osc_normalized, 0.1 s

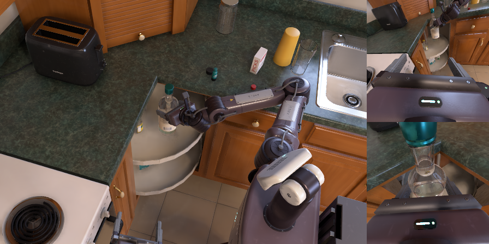R 481 -474 355, 72 -50 -49, -57 -82 0, 80. L 409 45 461, 26 -91 -31, -94 -17 -28, 110. Camera 237 407 1494, 12 -59 -80, -96 -28 6

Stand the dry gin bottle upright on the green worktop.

[0.003, 0.042, 0.147, 0.002, 0.000, 0.083, -0.27, 0.000, 0.000, 0.000, 0.000, 0.000, 0.000, -1.00]
